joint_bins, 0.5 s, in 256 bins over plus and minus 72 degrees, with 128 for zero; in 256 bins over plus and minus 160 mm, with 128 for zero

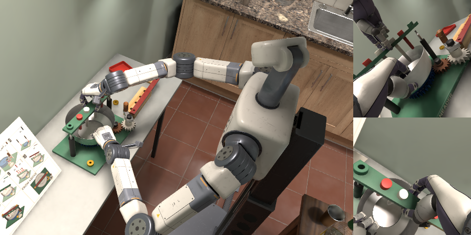R joints 73 4 -75 68 35 -80 66, 680 46 208, 3 -1 -100, 100 -6 3, 35, tips 15 22 124, 24 72 125, 6 72 125, -10 43 56, -22 42 51. L joints 37 43 -61 100 30 -23 25, 589 91 98, 35 -28 -89, -69 56 -45, 0, tips 17 -43 123, 21 -56 125, 3 -51 124, -12 -52 122, -27 -55 109. Torso joints 766. Base. Camera 154 828 1227, 14 -66 -74, -91 -38 17

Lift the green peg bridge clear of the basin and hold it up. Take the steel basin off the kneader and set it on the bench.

140 127 135 131 137 116 123 54 128 128 128 128 128 128 128 128 128 128 128 128 128 128 128 125 129 135 138 123 118 134 1 128 128 128 128 128 128 128 128 128 128 128 128 128 128 128 128 128 128 128
